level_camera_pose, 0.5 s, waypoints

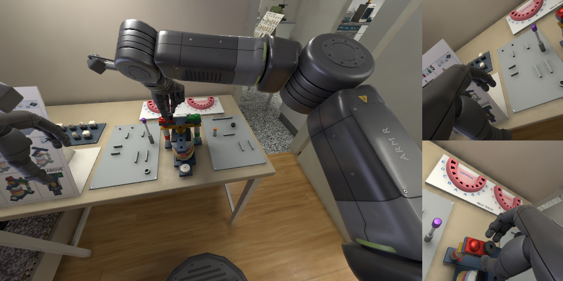R -127 271 376, 0 100 0, 5 0 100, 28, tips 14 25 124, 24 68 125, 6 69 125, -10 40 66, -22 39 60. L -303 237 166, 0 100 1, 36 1 -93, 74, tips 15 -2 124, 24 -91 126, 7 -92 125, -10 -40 66, -21 -39 59. Base. Camera 1250, 3 72 69, 100 -4 0
R468568344500600500505500600028t500500500i500500500m500500500r500500500l500500500 L424559292500600501536501407074t500500500i500500500m500500500r500500500l500500500 B500500500

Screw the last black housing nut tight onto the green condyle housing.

R471557346500600500506500600032t500498501i500502501m500502500 L424559292500600501536501407075r500500499
